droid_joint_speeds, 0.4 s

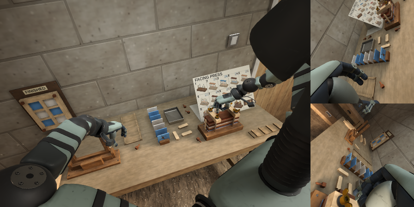R joints 154 37 -31 115 -39 -24 -81, 432 -311 196, 13 16 -98, 58 78 21, 0, tips 19 38 68, 15 41 105, 5 37 64, -8 34 57. L joints 149 39 20 103 12 -33 -74, 510 210 273, 0 0 -100, -54 84 0, 41, tips 13 -12 105, 20 -66 105, 5 -66 105, -8 -34 55. Torso joints 749. Base. Camera 31 253 779, 71 -35 -61, -52 -85 -12

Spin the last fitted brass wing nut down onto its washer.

[-0.11, 0.08, -0.06, 0.07, -0.03, 0.10, -0.19, 1.00, 0.000, 0.000, 0.000, 0.000, -0.007, -0.001, 0.000, 0.001, -0.002, 0.000, 0.000, 0.000, -0.01, 0.00, 0.00, -0.01, 0.00, 0.00, 0.00, 0.49, 0.000, 0.000, 0.000, 0.000, 0.000, 0.000, 0.000, 0.000, 0.000, 0.000, 0.000, 0.000, 0.000, 0.000, 0.000, 0.000]
